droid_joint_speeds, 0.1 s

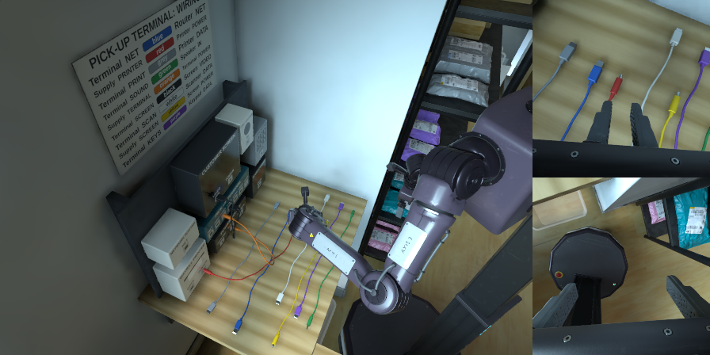R joints -5 14 -53 115 -7 -107 39, 263 -20 109, 2 -17 -99, 35 -92 16, 110. L joints -23 37 11 100 -52 -22 27, 416 323 66, 47 -33 -82, -57 -82 0, 22. Torso joints 915. Base. Camera -181 835 1110, 59 -35 -73, -51 -86 0

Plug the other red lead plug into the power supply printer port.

[0.00, 0.01, -0.01, 0.01, 0.00, 0.00, 0.01, 0.00, 0.66, 0.01, -0.49, -0.61, -0.12, 0.18, -0.40, 0.80, 0.000, 0.000, 0.000, 0.00]
